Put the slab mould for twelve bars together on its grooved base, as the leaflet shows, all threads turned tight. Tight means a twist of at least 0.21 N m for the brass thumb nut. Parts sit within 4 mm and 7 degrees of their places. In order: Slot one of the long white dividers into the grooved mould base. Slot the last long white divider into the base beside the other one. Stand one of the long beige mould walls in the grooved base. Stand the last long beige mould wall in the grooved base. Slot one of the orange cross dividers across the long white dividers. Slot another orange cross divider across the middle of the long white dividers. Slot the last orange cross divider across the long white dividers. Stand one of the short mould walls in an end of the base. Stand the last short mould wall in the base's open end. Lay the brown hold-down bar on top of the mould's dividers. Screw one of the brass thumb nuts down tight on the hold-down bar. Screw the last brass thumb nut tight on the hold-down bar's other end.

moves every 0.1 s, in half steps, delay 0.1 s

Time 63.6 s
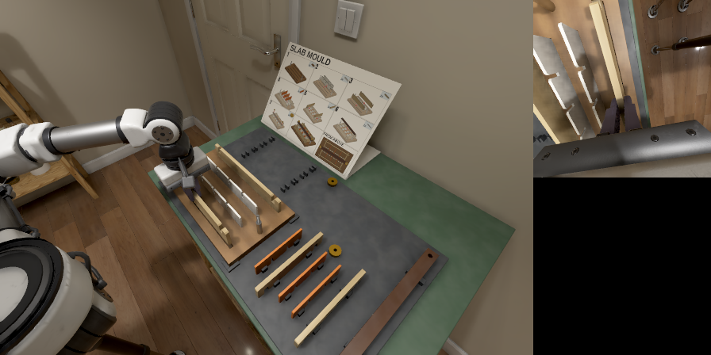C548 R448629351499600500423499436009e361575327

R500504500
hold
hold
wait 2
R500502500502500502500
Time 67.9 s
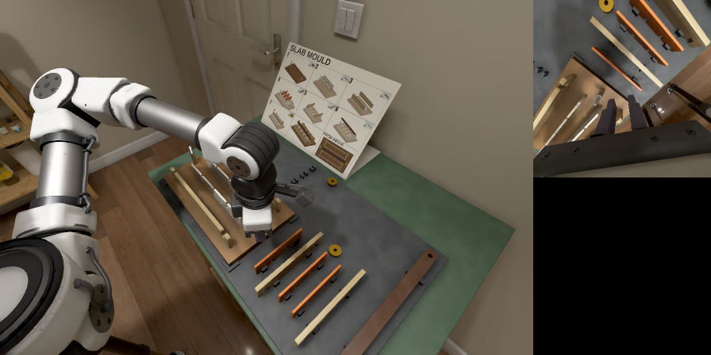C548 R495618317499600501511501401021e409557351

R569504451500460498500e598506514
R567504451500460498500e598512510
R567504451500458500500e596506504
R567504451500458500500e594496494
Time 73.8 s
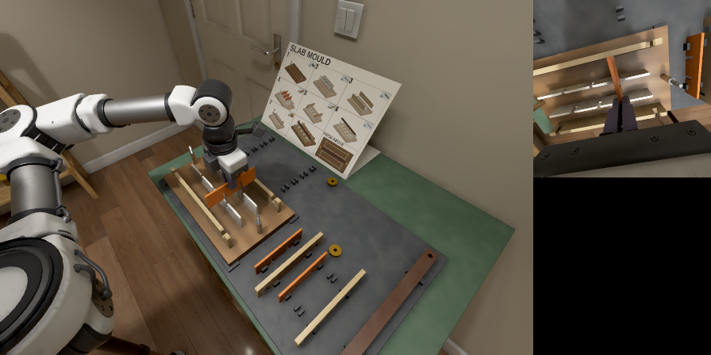C548 R474620352499600500564501423004e384570345

hold
R500502500
hold
hold
hold
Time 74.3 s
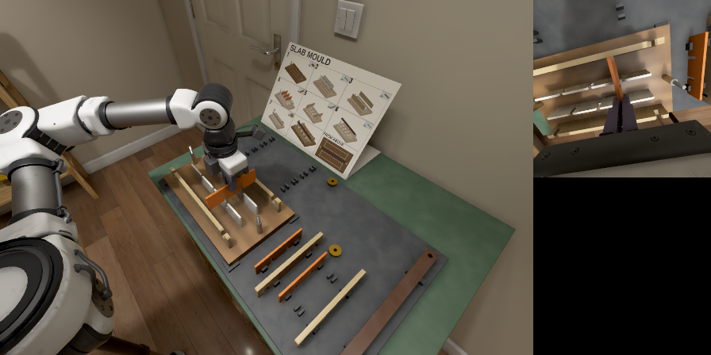C548 R474621352499600500564501423004e384571345

R502508498
R502514496
R502516496498500500500
R500514498
R500520500
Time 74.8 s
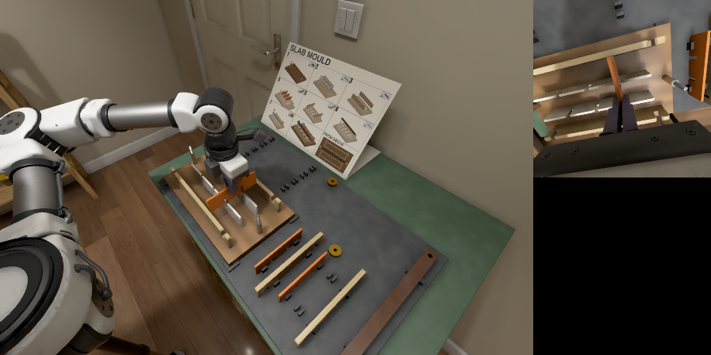C548 R474623351499600500564501423004e384572345

R500526500
R500530500
R500532500
R500532500
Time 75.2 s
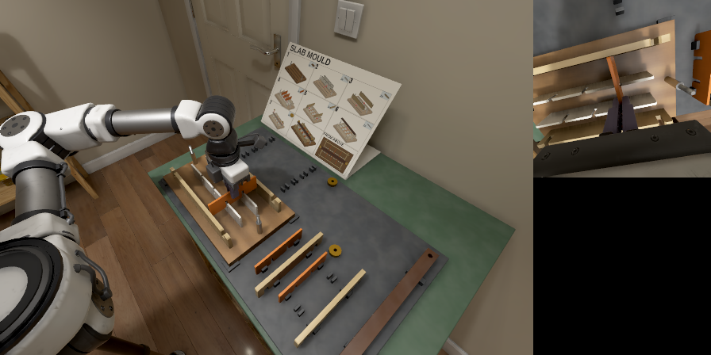C548 R474628351499600499564500423004e384574346

R500530500
R500524500
R500518500
hold
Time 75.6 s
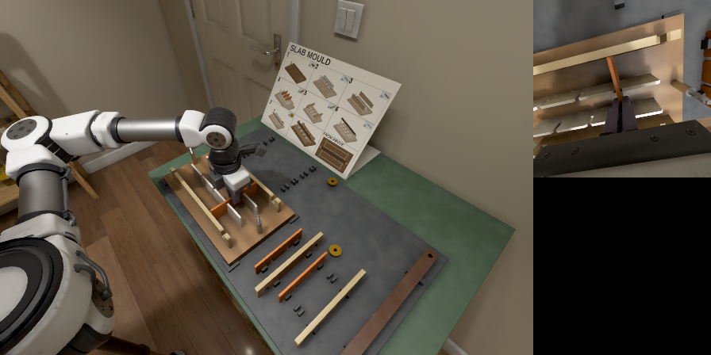C548 R474634351499600499564500423004e384577346

hold
R500502500500500500517
hold
hold
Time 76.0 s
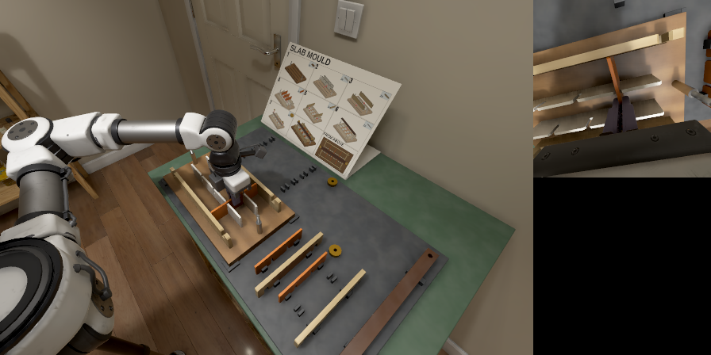C548 R474635351499600500564501423004e384577346

hold
R500498500
R500484500
R500464500
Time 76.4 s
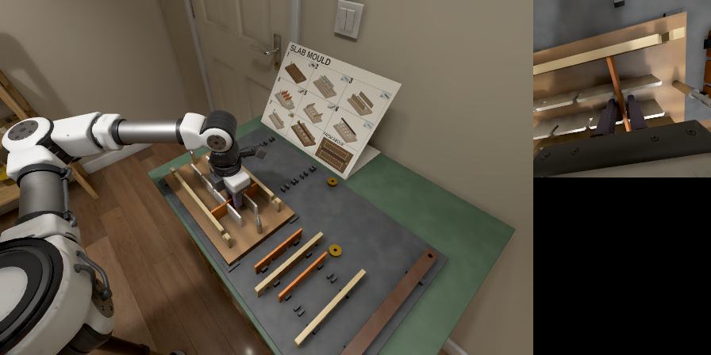C548 R474635351499600500564501423021e384578346

R504436496
R510420486
R533426463
R551444439
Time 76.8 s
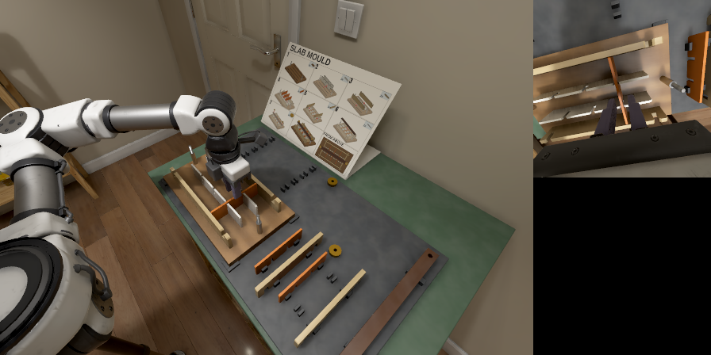C548 R476622349499600500564501423021e385572346

R567472423
R573494417e583478531
R575508415e593486532
R575508415
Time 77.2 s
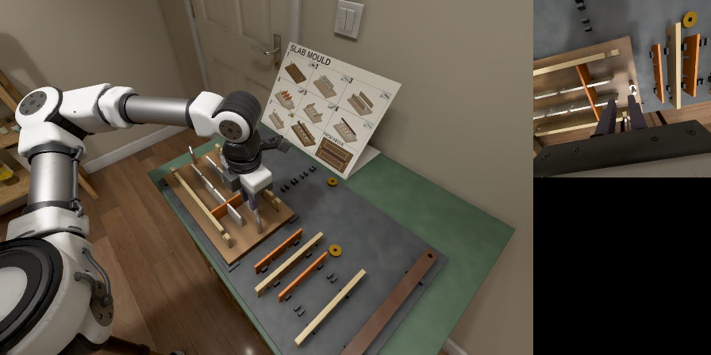C548 R489617334499600500564501423021e398564350

R576508413
R576508413
R575512415
R571516419
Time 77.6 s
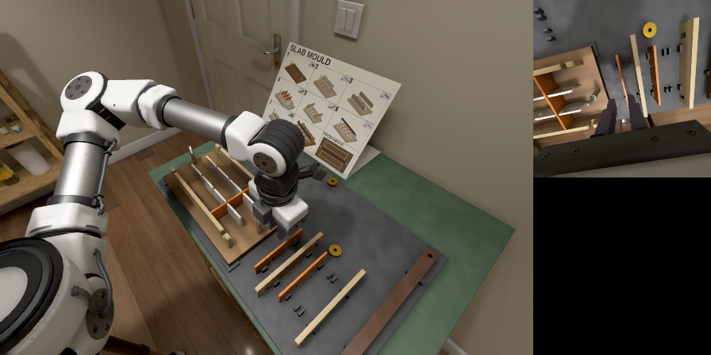C548 R504619317499600500564501423021e419560354

R559530433
R545542449e572514501
R527546470
R514540486
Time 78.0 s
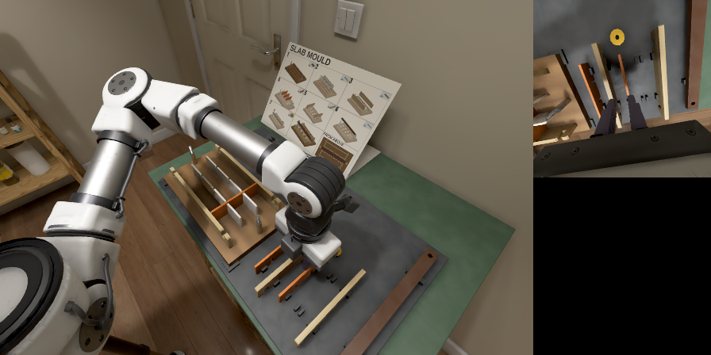C548 R515625304499600500564501423021e439559354

R504528496
R500520498
R500514498
R502510500
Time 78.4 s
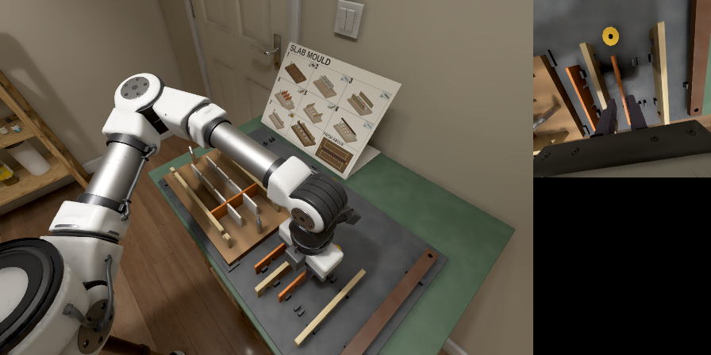C548 R516631303499600500564501423021e442562355

R500506500
hold
hold
hold
hold
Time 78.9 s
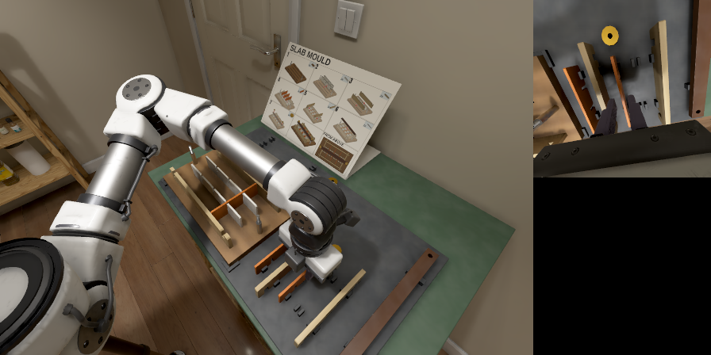C548 R516632303499600500564501423021e442562355

R500510500
R500522500
R500532500
R502534500
R500530500
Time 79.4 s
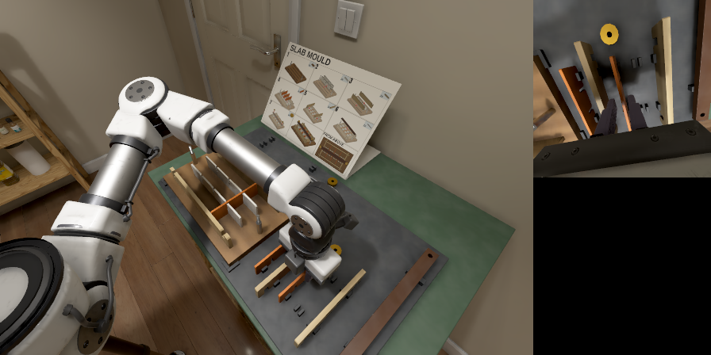C548 R516636303499600500564501423021e443564355

R500522500
R500512500
R502504500500498498500
hold
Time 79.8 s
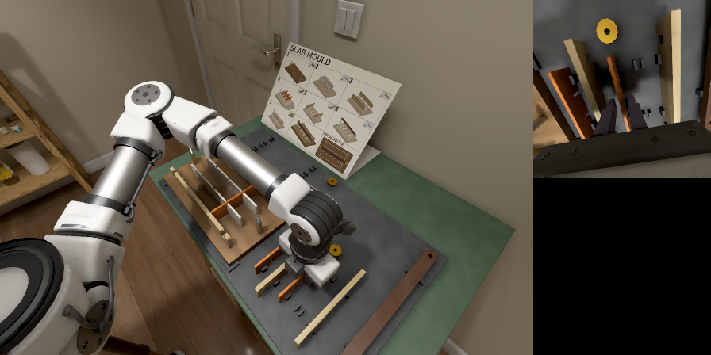C548 R516640303499600500564501423021e444566356

R500500500500500500479
hold
hold
hold
hold
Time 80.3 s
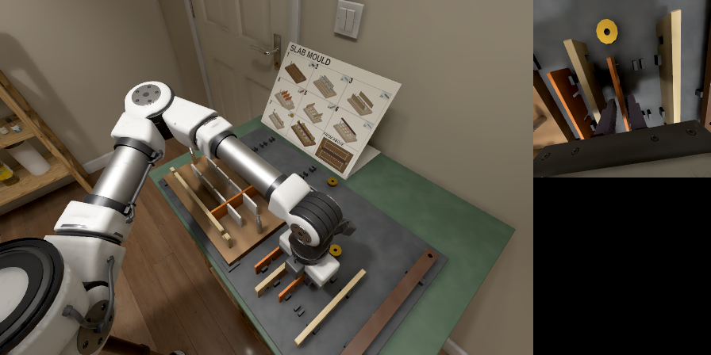C548 R516640303499600500564501423014e444566356

hold
hold
hold
hold
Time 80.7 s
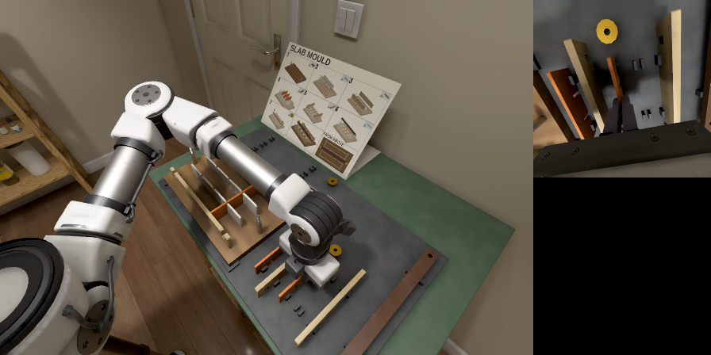C548 R516640303499600500564501423004e444566356

R500482500
R498462500
R498434502
R494416506
R484406520
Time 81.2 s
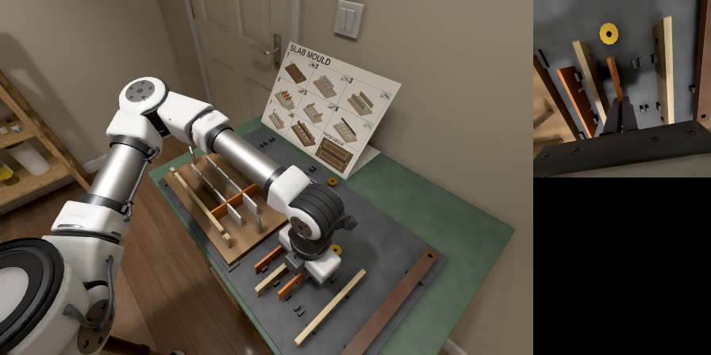C548 R516634303500600500564500424004e442563355

R467410535e440474497
R449434557
R435460573
R427480585
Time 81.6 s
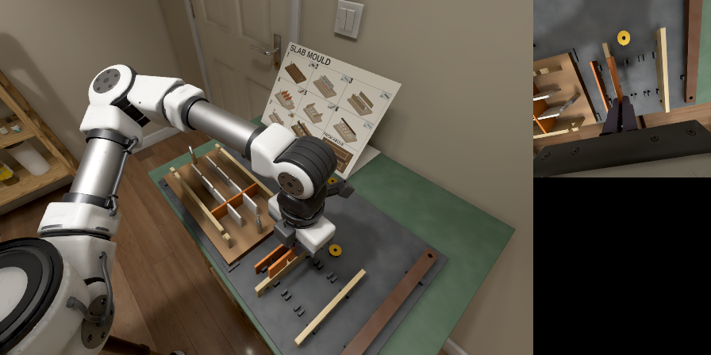C548 R510616309500600500565500424004e431557354

R427486585
R426490587
R426490587
R424490587
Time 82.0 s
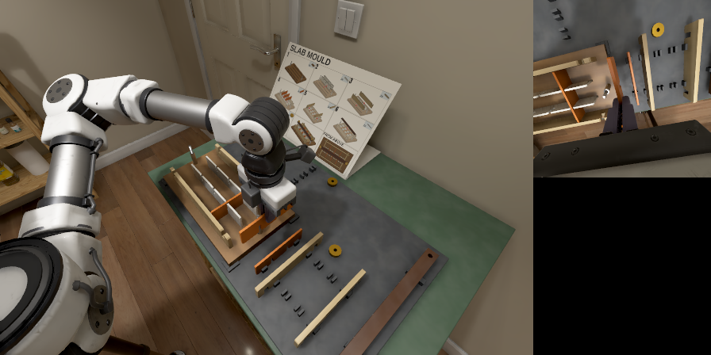C548 R498613324500600499564500424004e409561353

R425488585
R427488585
R427490585
R427494585e433492459
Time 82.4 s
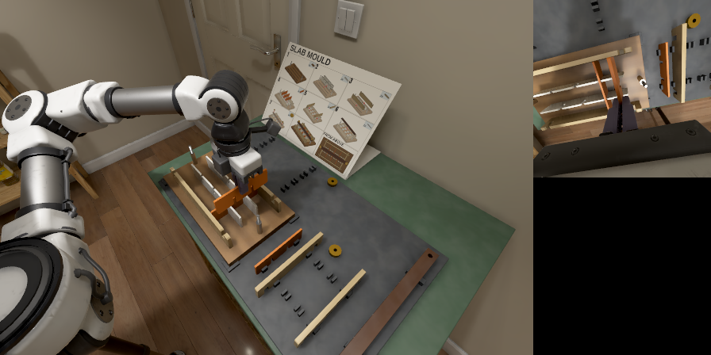C548 R481610344500600499564500424004e391565348

R429500581e441488459
R443518567
R459538549
R477546530
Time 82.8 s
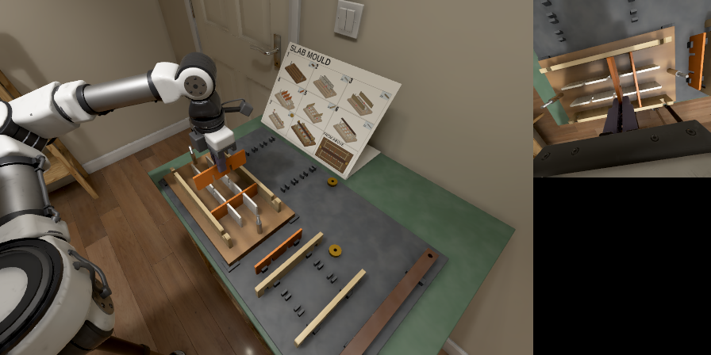C548 R467611360499600499565500424004e379566341

R488538514
R496528504502500500500
R500522502
R500514500
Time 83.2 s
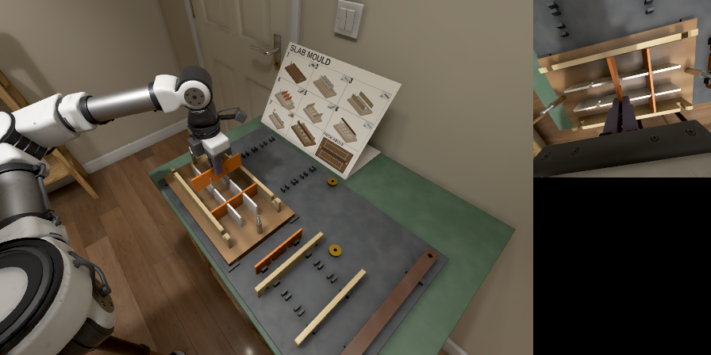C548 R464619364499600500564501424004e377570340

R500510500
hold
hold
hold
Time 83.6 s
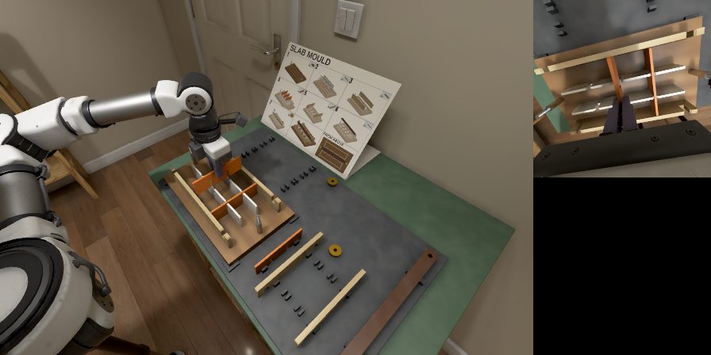C548 R464621364499600500564501424004e376571340

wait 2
R500508498
R500514498
R500516498
R502514500498500500500
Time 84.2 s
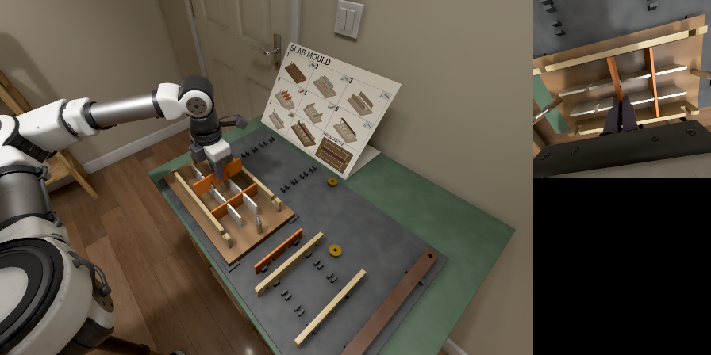C548 R464623364499600500564501424004e376572340

R502520500
R500526500
R500530500
R500532500
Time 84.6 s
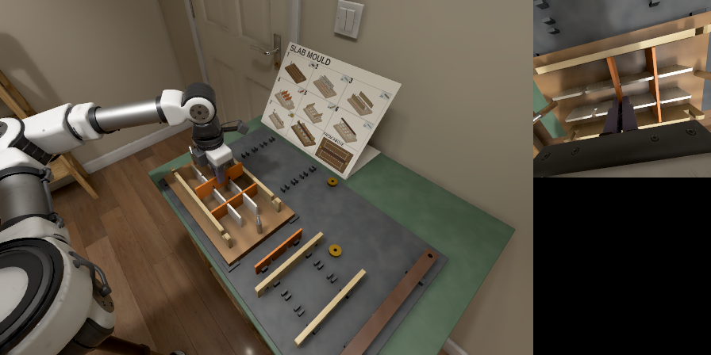C548 R464627364499600499564500424004e376574341

R500532498
R500530500
R500524500
R500516500
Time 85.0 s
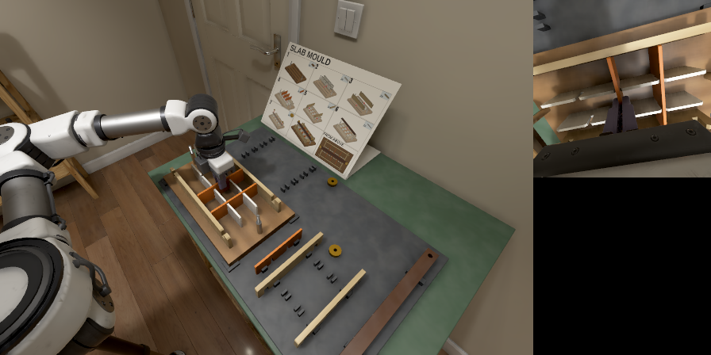C548 R464634363499600499564500423004e376577341

R500508500
hold
R500502500
hold
hold
R500502500500500500517
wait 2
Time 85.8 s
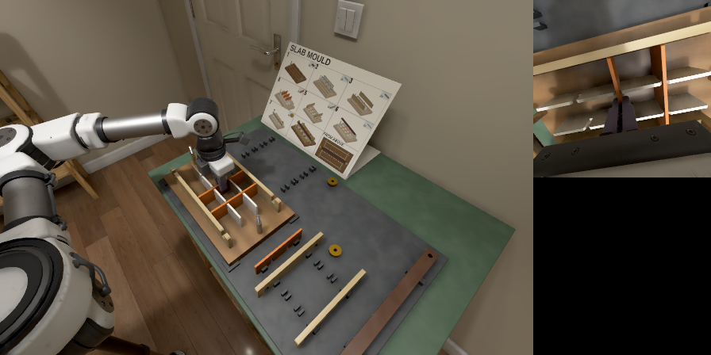C548 R464635363499600500564500423004e376578341

hold
hold
hold
R500490500
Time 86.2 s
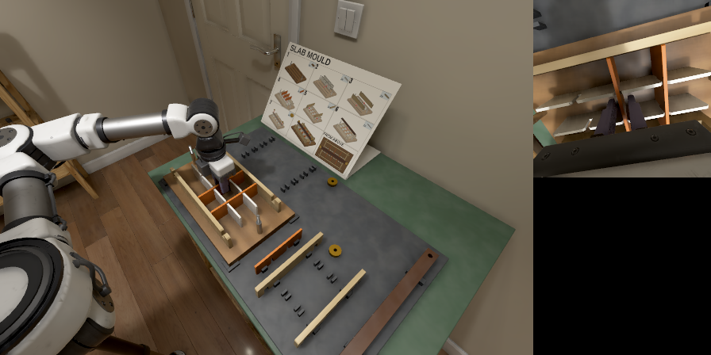C548 R464635363499600500564500423021e376578341

R500472500
R504446494
R512424484
R531426463
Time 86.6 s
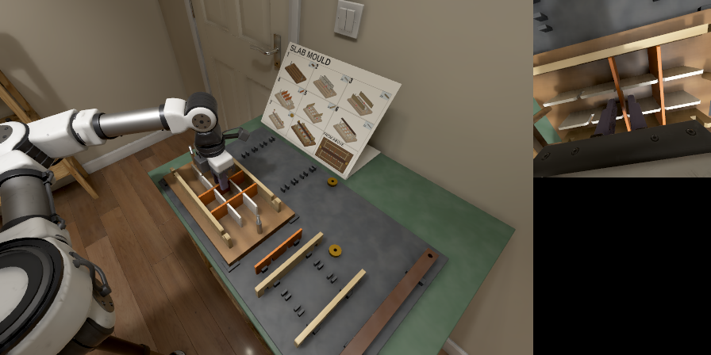C548 R464630363499600500564500424021e376575341

R555452437
R573480417
R580494409
R580496409e577480537
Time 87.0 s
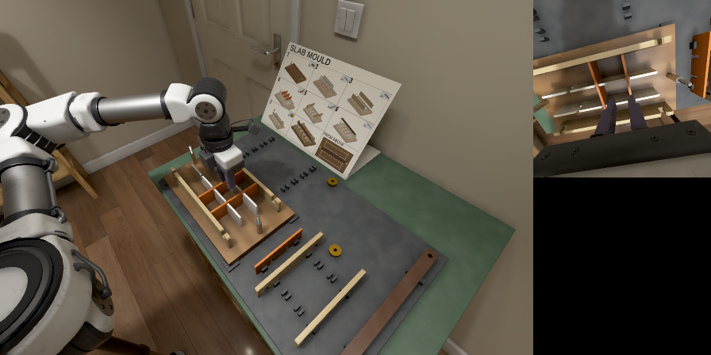C548 R474619352499600500564500424021e384567344

R580498409e585480535
R580498409e593476532
R580500409e602476528
R573512417e600484524
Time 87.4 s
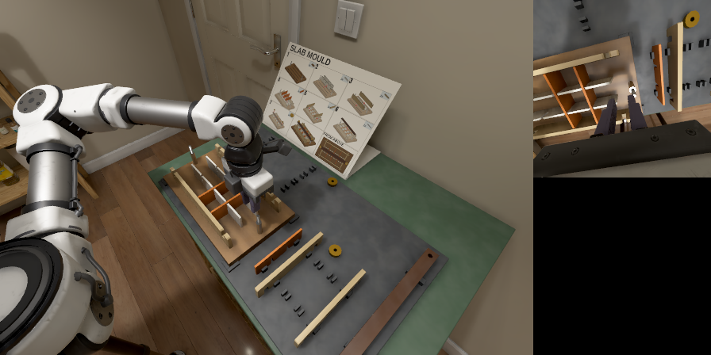C548 R490619334499600500565501424021e401563351

R561534431e588498520
R543548453e564512515
R522548474
R508540488
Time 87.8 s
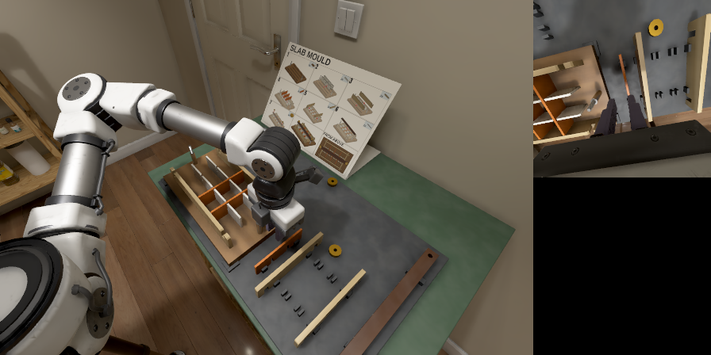C548 R502624319499600500564501424021e419561355

R502530496
R502520498
R500512500
R500508500
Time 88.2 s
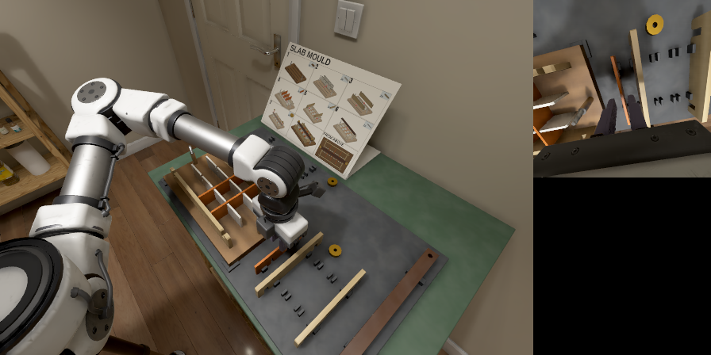C548 R503631318499600500564500424021e421564356

R500504502
hold
hold
hold
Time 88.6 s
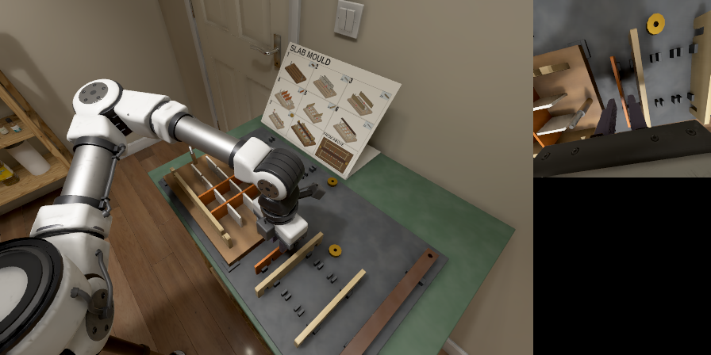C548 R503632318499600500564500424021e421564356

hold
R500510500
R500522500
R500532500
R500534500
R500530500
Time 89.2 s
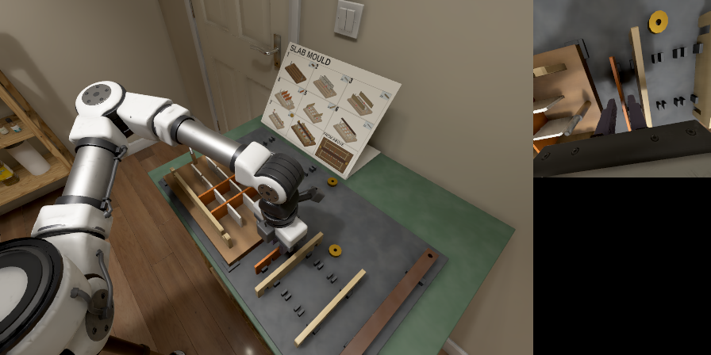C548 R503635318499600500564500423021e421566356

R502522500
R502512500
hold
hold
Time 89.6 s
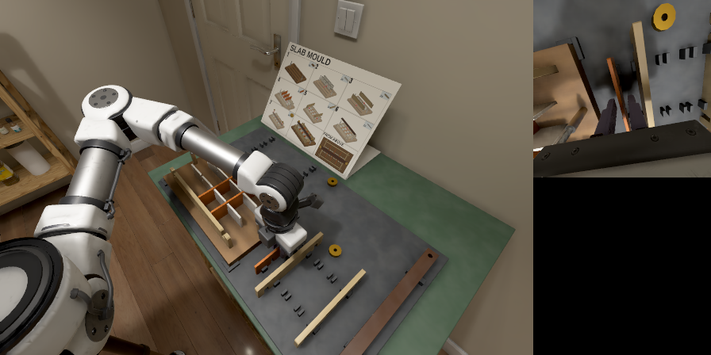C548 R503640318499600500564500423021e422568357

R498500500500500500479
hold
R500500500
hold
hold
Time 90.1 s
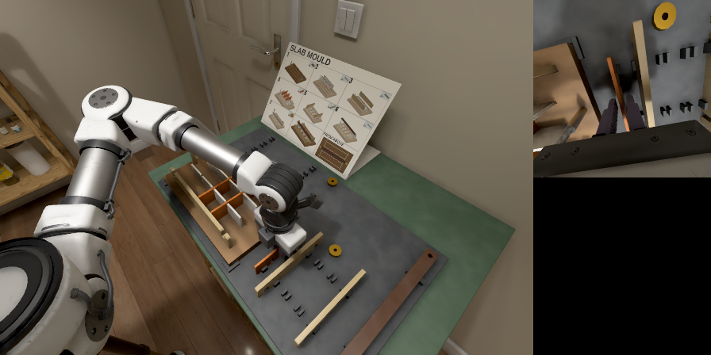C548 R503640318499600500564500423010e422568357

hold
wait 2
R500482500
R500460500
R498428500
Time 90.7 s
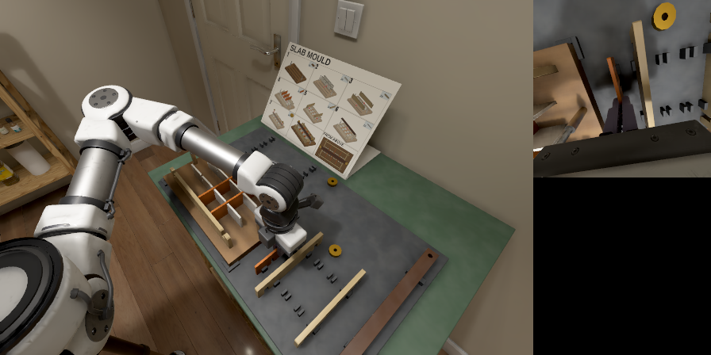C548 R503639318499600500564500423004e422568357

R496408504
R484396518
R469402533
R447430557
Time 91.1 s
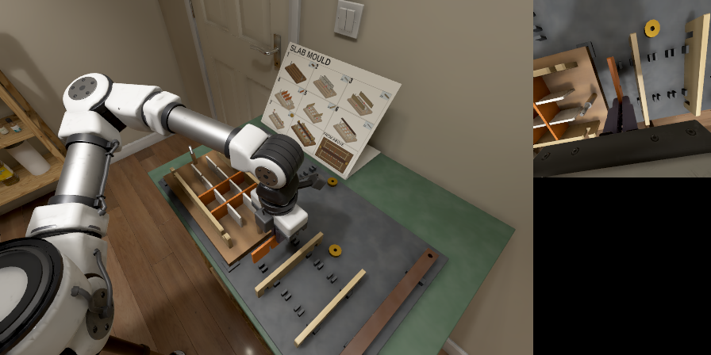C548 R502622319500600500564500424004e418560354

R433462577
R422488589e402528478
R420496593e406534476
R420500591502500500500
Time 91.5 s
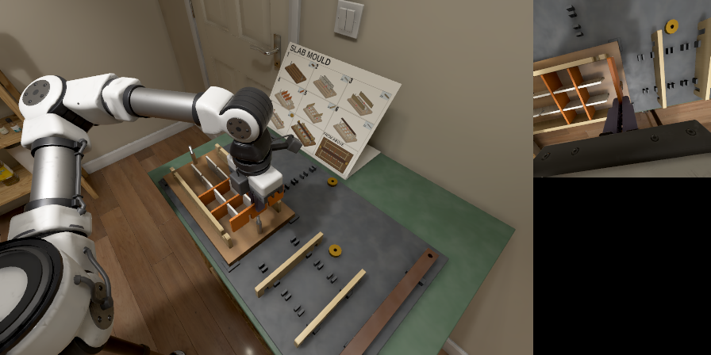C548 R490613333500600499564500424004e401560350

R420498591
R420500591
R420498591
R420500591
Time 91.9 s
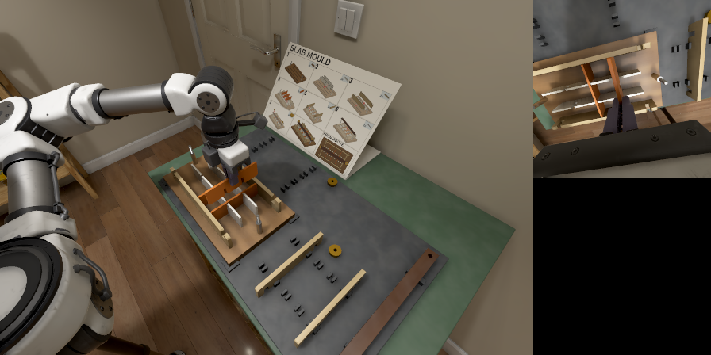C548 R474612352500600500564500423004e384566344

R422500589e457488463
R431506581e467482467
R441514569e472494476
R461526547
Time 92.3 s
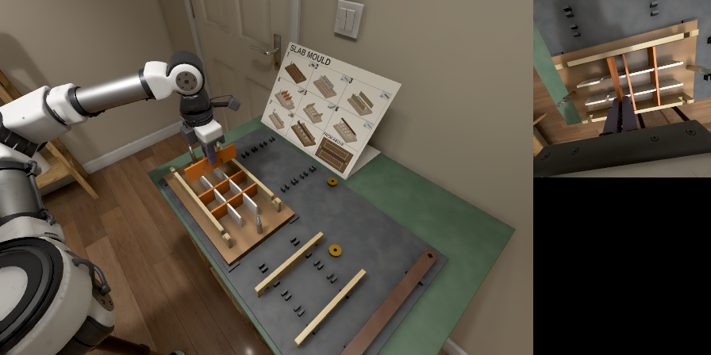C548 R459613369499600500565500424004e375566337

R478534528
R494530510
R498524502
R500516500
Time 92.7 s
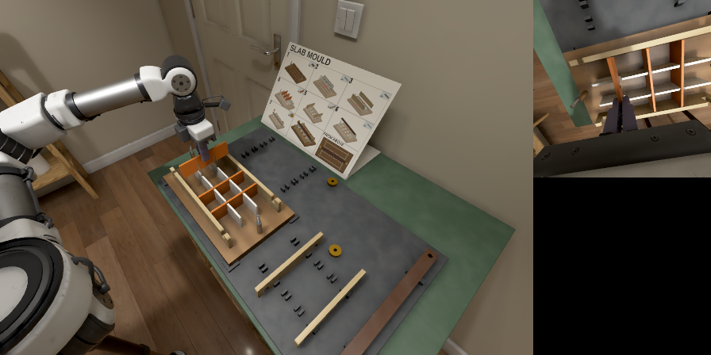C548 R453618376499600500564500424004e372570336

R500512500
hold
hold
hold
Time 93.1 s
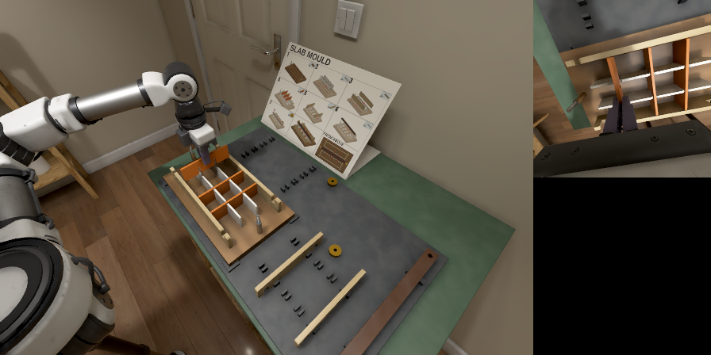C548 R453621376499600500564500423004e372571336

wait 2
R500506500
R500514500
R500518500
R500516500
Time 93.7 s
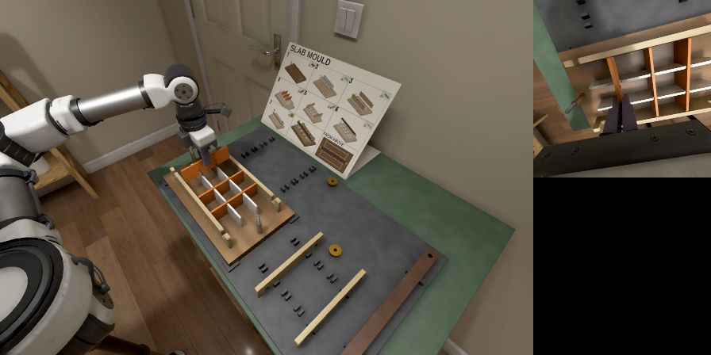C548 R453623376499600500564500423004e372571336

R500518500
R500524500
R500532500
R500534500
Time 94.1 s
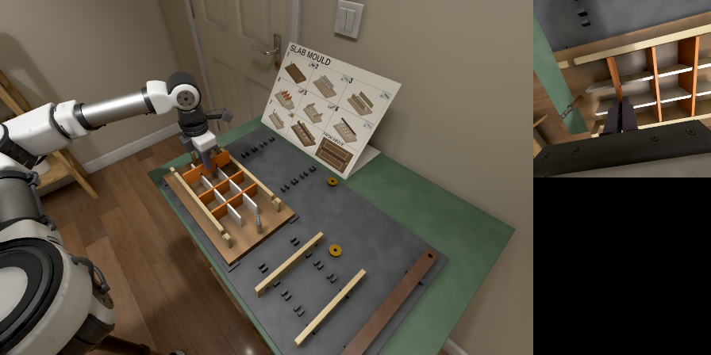C548 R453627376499600500564500423004e371573336

R500532500
R500530500
R500524500
R500518500
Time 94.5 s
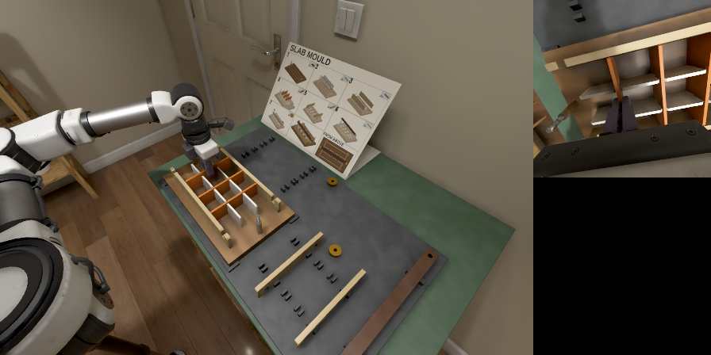C548 R453634376499600500564501423004e371576337

hold
hold
R500502500500500500500
hold
hold
R500502500500500500520
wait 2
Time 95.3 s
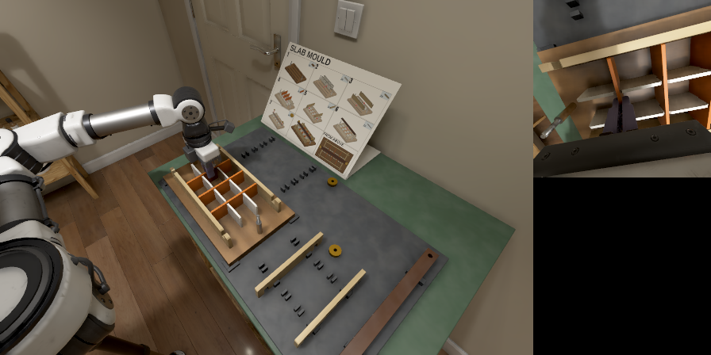C548 R453635376499600500564501423004e371577337

hold
hold
hold
R500490500
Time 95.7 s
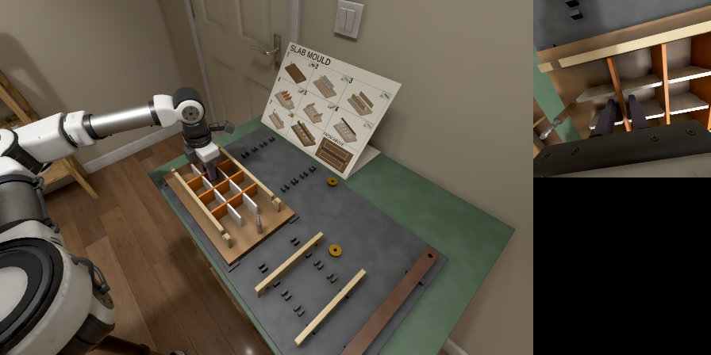C548 R453635376499600500564501423024e371577337

R500474500
R506450494
R516430480
R535428461
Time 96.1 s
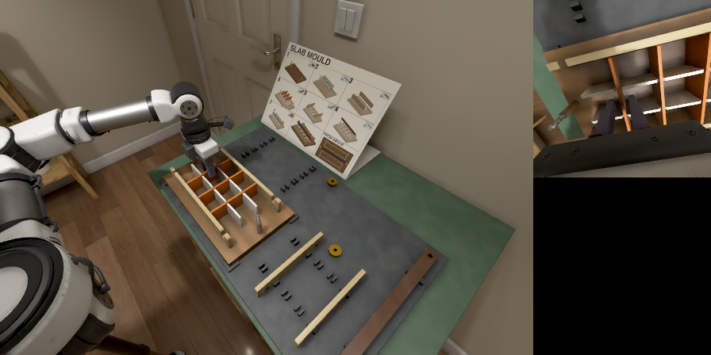C548 R453630376499600500564501423024e371575337

R553448437
R567474421
R574492413
R576498413e553488533
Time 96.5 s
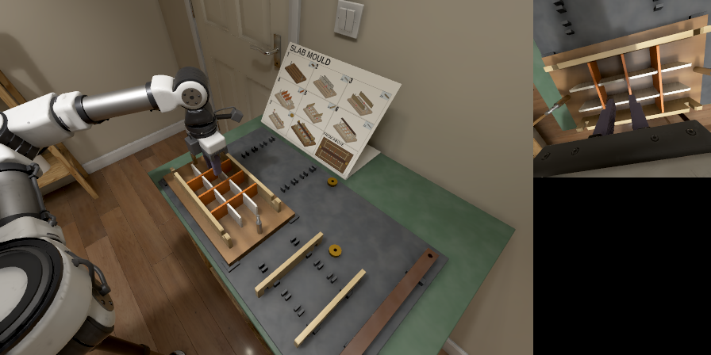C548 R463619365499600500564501423024e376568339

R576502411
R578502411
R578500411
R576500413
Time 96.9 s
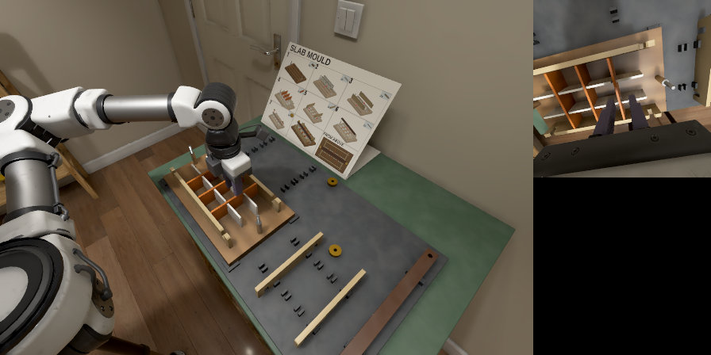C548 R478619347499600500564501424024e387564345

R576502413
R576502413
R578500411
R576500413e612490520
